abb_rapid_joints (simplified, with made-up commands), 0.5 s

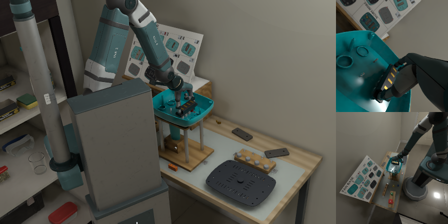R joints 74 20 140 -18 -8, 185 -401 274, -8 -4 -100, 38 -92 0, 57, tips 15 -1 124, 15 96 126, 6 45 63. Torso joints 716. Base. Camera -1116 278 1194, 77 -35 -54, -46 -89 -7
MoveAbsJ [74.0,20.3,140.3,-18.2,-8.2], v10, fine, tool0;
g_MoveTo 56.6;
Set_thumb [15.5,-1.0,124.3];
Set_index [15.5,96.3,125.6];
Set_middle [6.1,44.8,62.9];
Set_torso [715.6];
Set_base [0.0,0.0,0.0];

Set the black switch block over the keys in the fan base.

MoveAbsJ [74.0,21.3,140.3,-19.1,-8.2], v20, fine, tool0;
g_MoveTo 41.4;
Set_thumb [16.5,19.0,125.4];
Set_index [15.6,76.9,127.3];
Set_middle [6.0,44.8,62.8];
